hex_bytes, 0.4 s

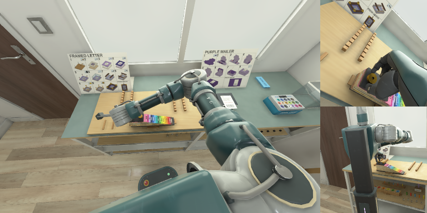R -179 572 311, 0 100 0, -6 0 100, 17, tips 14 25 124, 16 68 125, 7 45 69, -10 42 62, -21 40 56. Base. Head -18 56. Camera 1467, 0 83 56, 100 0 0

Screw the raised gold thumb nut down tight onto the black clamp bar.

800800800800800800F5D75987580289C781801800800800800800800800800800800800800800800
